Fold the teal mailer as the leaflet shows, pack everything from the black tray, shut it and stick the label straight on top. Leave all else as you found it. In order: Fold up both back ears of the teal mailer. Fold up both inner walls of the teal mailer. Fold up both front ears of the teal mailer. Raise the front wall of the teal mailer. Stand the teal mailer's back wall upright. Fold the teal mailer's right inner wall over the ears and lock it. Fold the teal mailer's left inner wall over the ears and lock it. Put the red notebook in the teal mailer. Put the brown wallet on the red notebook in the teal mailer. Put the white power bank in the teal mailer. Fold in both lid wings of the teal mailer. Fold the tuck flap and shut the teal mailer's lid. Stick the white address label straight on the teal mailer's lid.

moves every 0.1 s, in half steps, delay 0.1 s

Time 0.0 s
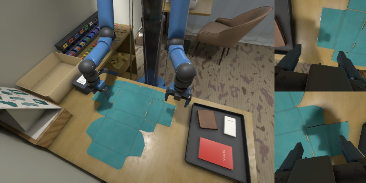C554 R433659363500600500409500541094e445607442 L542653342500600500409500541094e548615419

hold
B497503502
B491510507
B483519512
B477525517
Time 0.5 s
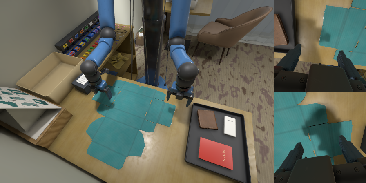C554 R442660363501600500408501539094e451607442 L551653345501600500408501539094e554615421

B474528519
B476526518
B481521514
B489512509
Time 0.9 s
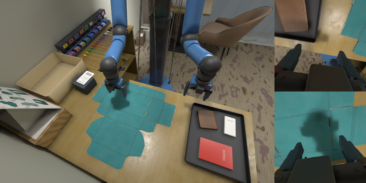C554 R465659365499600500406499534094e468607444 L575653353499600500406499534094e572615429

hold
hold
hold
hold
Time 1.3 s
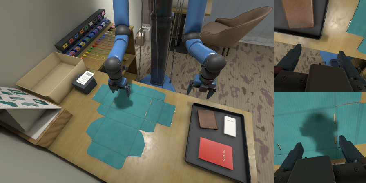C554 R462660365500600500406500534094e469607444 L573653352500600500406500534094e573615429

hold
hold
hold
hold
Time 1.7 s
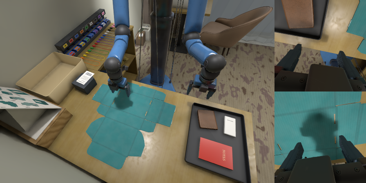C554 R464659365500600500406500534094e469607444 L574653352500600500406500534094e573615430

hold
hold
R488500497498500500460 L483502488498500500460
R473500495496500502460 L463506474494502501460
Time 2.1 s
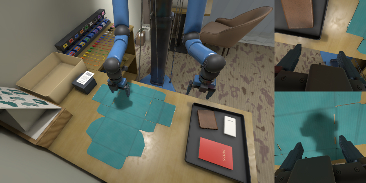C554 R462660365500600500406500534094e468607444 L572654351500600499406500534094e573615429

R449504489492502505460 L433512453490502501460
R426508484489502507500 L404518434488502503500
R409510479487502507500 L389520425486504503500
R401510476487504509500 L387520423484504504500
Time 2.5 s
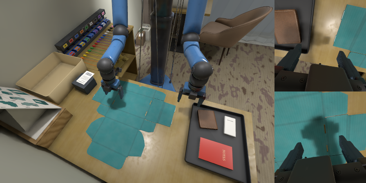C554 R447661361496600492406499535083e464606444 L553657338499600491407502536079e568612421

R401510476487504509460 L387520422484502504460
R405508478487502509460 L389520423484502504460
R409506479487502509460 L391518425484504504460
R418506483487502507460 L398516428484504504460
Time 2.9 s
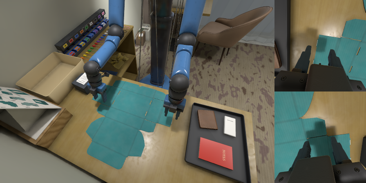C554 R426663356489598483407496537053e457604442 L529662321496598481407504538032e558605408

R440504488490502505460 L420512444486502503468
R463502492494502505461 L448508465
R484500498 L478502484496502500500
hold
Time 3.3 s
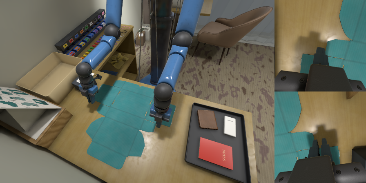C554 R416664354486597478408495539000e454603441 L516664313495597475408506539000e551599400

L502498500
hold
L500500500
hold
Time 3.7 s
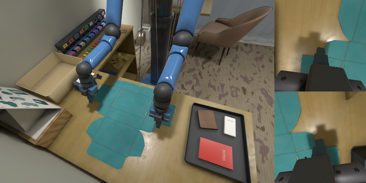C554 R417664354485596478408495539000e454603442 L516664313495597474408506539000e551599400

R500506500 L500506500
R502514500 L500514500
R502530500 L500530500
R502550498 L500550500
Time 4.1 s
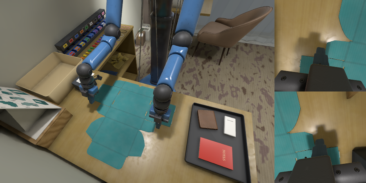C554 R417668354485597478408495539000e454603441 L516668312495597474408506539000e551598400

R504558498 L500558500500498500500
R502550498 L500550500
R500534500 L498534500
R500516500 L500516502
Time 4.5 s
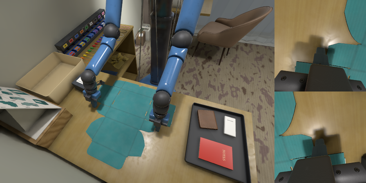C554 R417679354486597479408495539000e453601439 L516679312495597475408506538000e549595396

R502504500 L500506502
R506504497 L496506502
R512504495 L490508505
R521504492 L479508510
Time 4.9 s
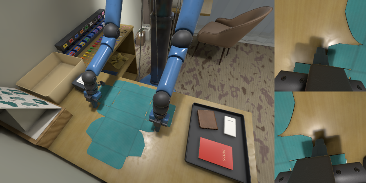C554 R419679353485596478408494539000e453601438 L515679313496596474408506538000e549595396

R519504492 L477508512
R510504495
R504504496 L490508505
hold
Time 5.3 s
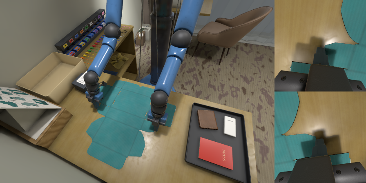C554 R420679353485596478408494539000e454601438 L514679313496596473408507538000e548595397

hold
R504498496 L490502505
R504492496 L490496505
R508478495 L488482505
R513464495 L487466505
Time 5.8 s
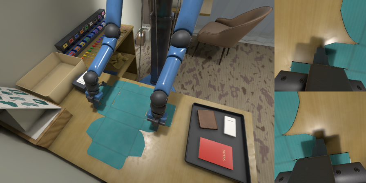C554 R420678353485597479408494539000e455601439 L513678313496596474408507538000e548596398

R523454493497500494500 L481454510503500508500
R533450488495500488500 L469448515505500512500
R544454483495498487500 L456452521506502515500
R556462478494498485500 L444462524506502515500
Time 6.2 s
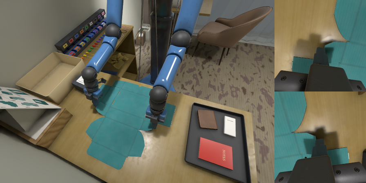C554 R424667351488596477408498539000e456602440 L510667315492597475407502538000e549598401

R566476473494500483500 L436478527508500515500
R563488471492500485500 L434490527508500515500
R561500471495500488500 L436500525505500512500
R560516476497500492500 L438516527503500508500
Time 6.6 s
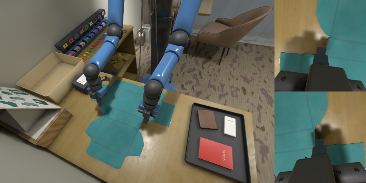C554 R437663345499596472408510538000e459602438 L496663320482596480408491538000e545598402

R554530478498500498500 L446530524500500502500
R546542483503500506500 L456542521498500496500
R533550488503500508500 L469550513497500492500
R521552492503500508500 L481554508497500492500
